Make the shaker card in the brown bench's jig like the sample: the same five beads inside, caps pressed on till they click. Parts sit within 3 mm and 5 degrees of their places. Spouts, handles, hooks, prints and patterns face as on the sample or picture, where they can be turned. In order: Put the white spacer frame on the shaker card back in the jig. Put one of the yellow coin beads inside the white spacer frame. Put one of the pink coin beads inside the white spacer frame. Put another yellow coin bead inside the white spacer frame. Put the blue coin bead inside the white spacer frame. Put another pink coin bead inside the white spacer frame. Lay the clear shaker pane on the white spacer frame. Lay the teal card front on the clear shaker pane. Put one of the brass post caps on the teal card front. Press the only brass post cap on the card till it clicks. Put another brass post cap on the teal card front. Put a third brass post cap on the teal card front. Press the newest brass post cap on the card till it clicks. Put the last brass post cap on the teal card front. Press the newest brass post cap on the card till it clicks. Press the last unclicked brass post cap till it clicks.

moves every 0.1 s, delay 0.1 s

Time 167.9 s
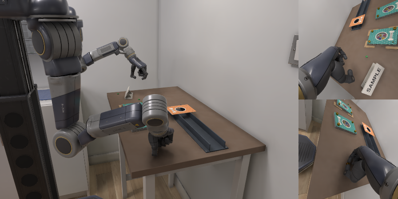C520 R507605401500600500521500598001t518535606i519557608m506544571r490540563l479539557e440585392 L486579551501600500413501549024t517481606i516426608m506457574r490460566l478461559e394555554

R499493499t501510495i502490494m500500497r500500497
R499486501i502490495m500500497l500500498
R496483509m500500497r500500497l500500498
R492484519m500500497l500500498
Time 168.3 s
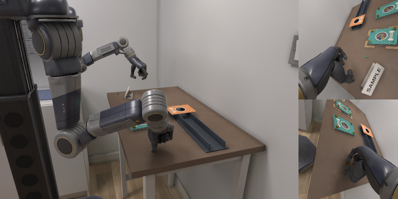C520 R507600402500600500521500598000t518535606i522557608m506544568r490540560l479540554e441585391 L486579551501600500413501549024t517481606i516426608m506457574r490460566l478461559e394555554

R487489533
R483496544t502510495i499491494m500500497r500501497l500501498
R481499549
R480499551
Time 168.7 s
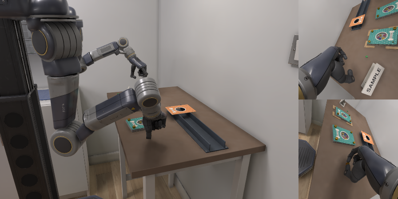C520 R500597420499600499521501598001t518535606i520557608m506544564r490541557l478541552e435585395 L486579551501600500413501549024t517481606i516426608m506457574r490460566l478461559e394555554

R480498552m500501498r500501499l500501499
R481498551t501511494i501489493
R481499551r499502499
R481499551t502513493i503488492
